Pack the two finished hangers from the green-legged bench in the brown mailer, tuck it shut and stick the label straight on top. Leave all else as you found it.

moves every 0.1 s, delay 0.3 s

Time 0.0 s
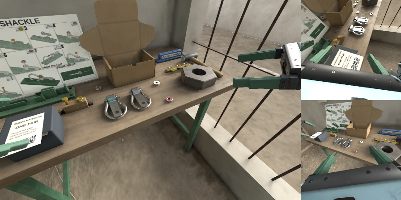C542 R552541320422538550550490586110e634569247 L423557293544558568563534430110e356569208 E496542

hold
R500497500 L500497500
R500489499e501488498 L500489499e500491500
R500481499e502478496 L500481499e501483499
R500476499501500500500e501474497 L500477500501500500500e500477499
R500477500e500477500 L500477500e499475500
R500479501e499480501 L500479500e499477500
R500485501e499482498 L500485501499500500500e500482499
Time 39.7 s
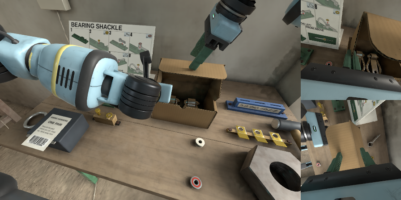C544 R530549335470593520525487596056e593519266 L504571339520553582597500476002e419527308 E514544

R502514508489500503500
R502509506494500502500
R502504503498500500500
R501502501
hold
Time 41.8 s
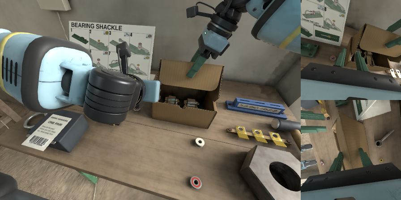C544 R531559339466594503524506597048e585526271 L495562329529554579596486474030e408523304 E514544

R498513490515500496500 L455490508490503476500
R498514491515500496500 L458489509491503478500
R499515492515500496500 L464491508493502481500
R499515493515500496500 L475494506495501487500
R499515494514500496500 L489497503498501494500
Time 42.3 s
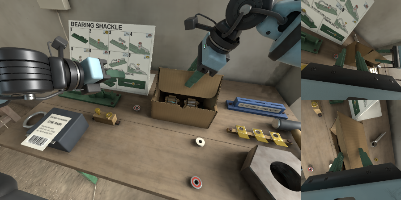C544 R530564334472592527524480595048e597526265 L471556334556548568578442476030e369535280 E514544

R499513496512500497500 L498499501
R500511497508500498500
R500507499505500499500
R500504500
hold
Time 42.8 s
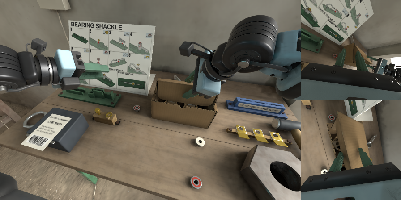C544 R529570330478583550522454586048e605528261 L462554335565542564567429478030e359540265 E514544

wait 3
L501501501
hold
hold
L500500501
hold
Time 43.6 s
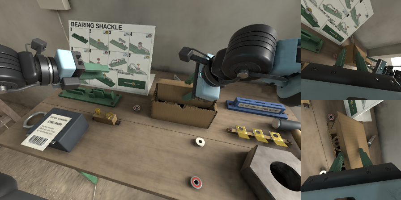C544 R529571330478582553522451585048e606529260 L462554336565542564567429478030e359540265 E514544

R501502501500500500509
hold
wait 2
R500500501499500500500 L499501499
R499501499497499500500 L494502495497500498500
R499503497494499501500 L486505490494501496500
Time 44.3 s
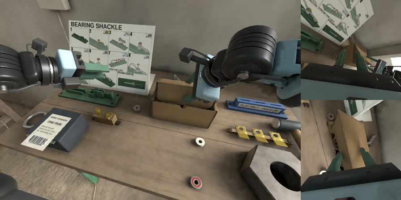C544 R529572330478582553522451585057e606529260 L462554336565542564567429478030e359540266 E514544

R499505495490499503500 L476509482491502494500
R498507494486499503500e495500504 L468513476488503493500e490505476
R498508495484500503500 L464513473486503492500e485509448
R498508496483500504500 L461514471485503490500e489513445
R499508496483500504500 L461514470484503490500e494516449
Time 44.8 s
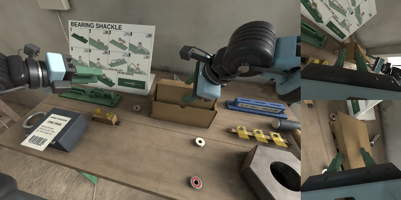C544 R529572329476586546522459589058e606529260 L456556331568543559563424483030e355542257 E514544

R499508497484500504500 L462513471484504491500
R499508498485500504500 L465513472485504492500
R499508499485500504500 L469512475487504492500
R499507500488500503500 L476508481490503494500
R500508500493500501500 L484505488493502496500e502509486
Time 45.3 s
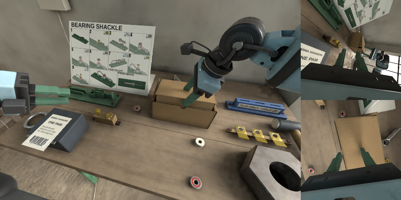C544 R528576327469593519524488596057e601532264 L436564315579545542548412503030e350550229 E514544

R500506500497500501500 L492503494
R500502500
R500493500499500500500 L500501500
R500483501
R501474509503500499500
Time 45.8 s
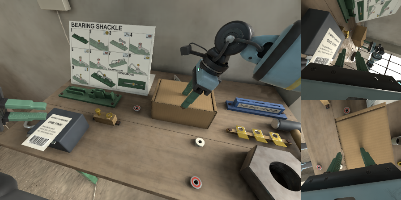C544 R528579326465594503524506597057e598535267 L424567306585542532539409515030e351555217 E514544

R503469519507500498500
R505470533511500497500
R506475542514500497500
R506480543515500497500
R506482540514500497500
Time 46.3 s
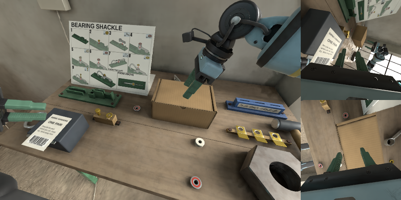C544 R528571329466594505524504597057e595530268 L424568306585542532539409515030e351554217 E514544

R504486530511500497500
R502491520508500498500
R502496510
R501499504
hold
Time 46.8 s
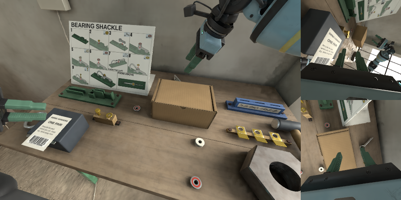C544 R532558351472592528523478595057e586525271 L424568306585542532540409515030e351554217 E514544

R500500500
hold
R503500500500501500500 B500500502
R507500501 B499500505
R512500501500502500500 B497500509
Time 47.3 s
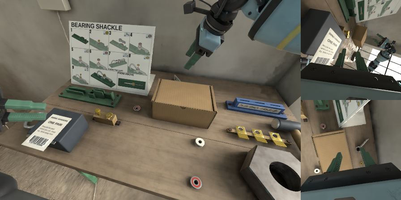C544 R532557354472591531523474594057e585524271 L424568306585542532540409515030e351554217 E514544

R516500500500503500500 B495500513
R519499500500503500500 B493500516
R522500500500503500500 B492500518
R524500500500504500500 B492500519
R526500500500504500500 B492501521
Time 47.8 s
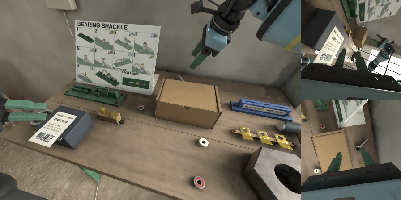C544 R537557354473591532526474593057e587525270 L424568306585542532540409515030e351554217 E514544

R527500499500504500500e514496492 B492501522
R526500499500504500500e514497491 L500500500 B492501521
R525499499500504500500 B492500519
R522500498500504500500 B493500518
R519500498500503500500 B494500516
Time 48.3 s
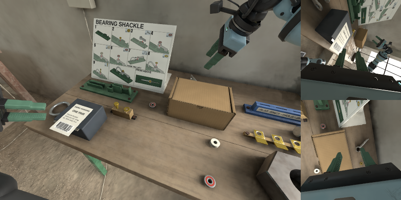C544 R552557354476591534533474591057e595524266 L424568306585542532539409515030e351554219 E514544

R516501499500503500500 B495500513
R511501500 B496500509
R507500500 B498501506
R503500500
hold
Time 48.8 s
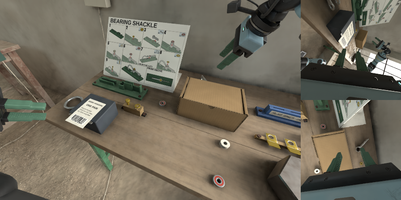C544 R562557353478591536538474589057e601524263 L424568306585542532539409515030e351554218 E514544

hold
hold
hold
hold
L500505500501500496500
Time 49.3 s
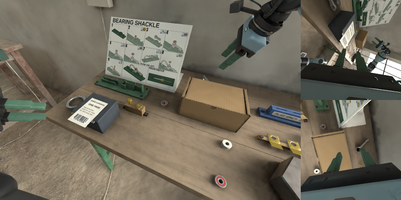C544 R564557353478591536538474589057e601525263 L424568306585542532540409515030e351554217 E514544

L501510500503500492500
L501516500504500489500
L501520501505500486500
L501521501506501484500
L501521501506501484500e505520499
L507519502505501486500e502512505
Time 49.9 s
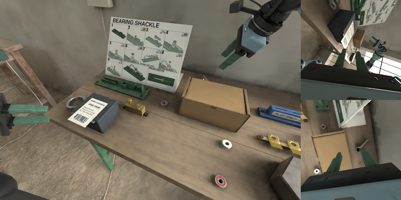C544 R564557353478591536538474589057e601525263 L425572307589532533530405511030e351558215 E514544

L513517504505500488500e501510511
L518510507503500493500e499504516
L520504508e496493520
L520500506500500500500e495487520
L516501505e496489516
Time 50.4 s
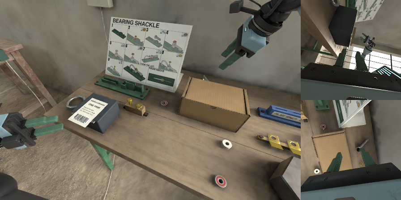C544 R564557353478591536538474589057e601525263 L428582308594502534502400501030e353567217 E514544

L508500503e498493509
L502500501
hold
hold
L500500500500500500470
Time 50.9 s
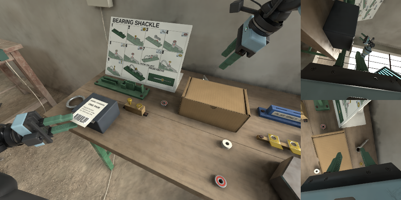C544 R564557353478591536538474589057e601525263 L436583311594500534500400500030e352563226 E514544

hold
hold
hold
R501500501 L500498499
R504501506 L499491498
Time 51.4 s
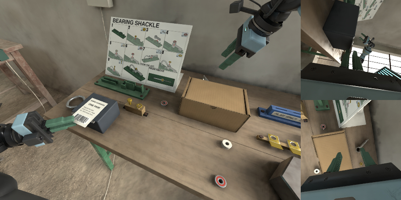C544 R564557353478591536538474589057e601525263 L436583312594500534500400500003e352563226 E514544

R507503510 L499481497
R508503511 L501469503497500502500
R507503510500501500500 L505462512494499503500
R505502506 L512459518492499503500
L519460521491500503500
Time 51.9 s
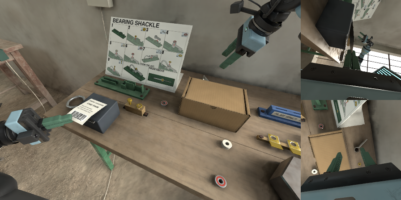C544 R566558356478591536538474589057e600525264 L436577311594501534500400501000e351562224 E514544

L530471522492500503500
L541482522494499503500
L547491520495499502500
L548496518496499502500
L549498517496499502500
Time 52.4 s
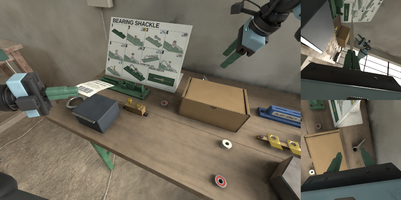C544 R567559358478591536539474588057e598526265 L447558321593512533507402516000e350549238 E514544

L549498517496499502500
Re500500499 L549498518496500502500e528477551
L548498519496500502500
L549499519495499502500
L548500518495499502500
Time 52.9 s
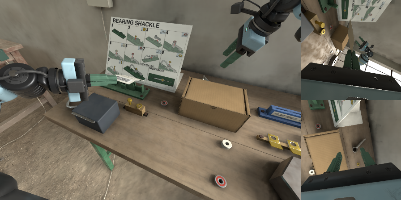C544 R567559358478591536539474588057e598526265 L472556330593519533511403524000e359542266 E514544

L548499518496499503500
L548499518496499503500
L549499516496499502500
L550500513496499502500
L551501506497499502500
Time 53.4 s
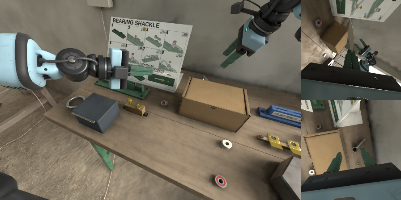C544 R567559358478591536539474588057e598526265 L502555340592525531515407533000e381525290 E514544

L551501498
L550503489499500501500
L548504484
L545503483
L540503483e544486498
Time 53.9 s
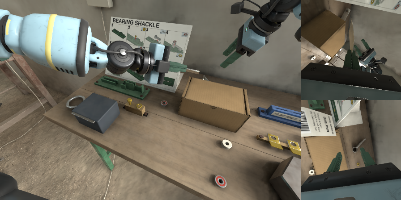C544 R567559358478591536539474588057e597526265 L528554344591529530517409538000e409515302 E514544

L529503487
L519501491
L509500496
hold
hold
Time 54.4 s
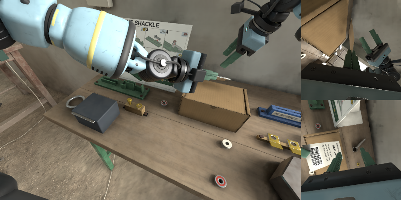C544 R567558358478591536539474588057e597525265 L551556334591530530518410539000e433508302 E514544

hold
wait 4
L501507497500499498500
R500501500 L503515495499499497500
R499509500 L502519492499499497500
R499519498 L499519490499500498500
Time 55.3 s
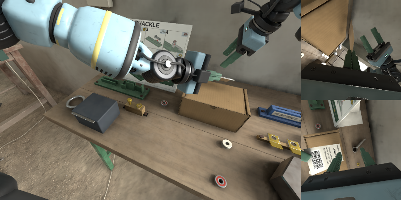C544 R567558358478591536539474588057e597525265 L553556334591530530517410539000e436507302 E514544

R498528496 L497517490
R498534496 L497515492
R498529496 L498514494
R499522497 L499512497
R499516498 L499507498
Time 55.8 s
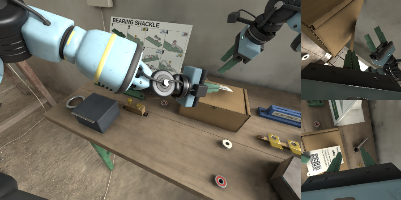C544 R567566357479591536539474588057e600529264 L553565330591527530513409540000e436514305 E514544

R500512498
R500506499 L500500500
hold
hold
hold
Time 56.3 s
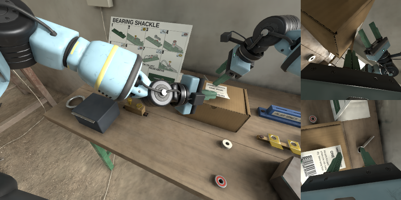C544 R566577355478591536539474588057e603535263 L552570328591527530514409540000e436518306 E514544

L500500500500500500512
hold
hold
hold
L498498495e500494498
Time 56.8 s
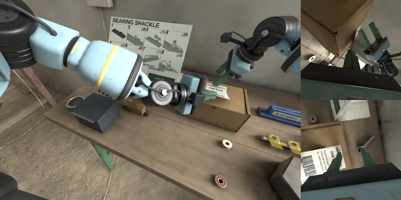C544 R566577356478591536539474588057e603535263 L552571328591527531514409540007e436518306 E514544

L493496487e497488496
L484491485
L473485490e470491496
L464481498
L458478507
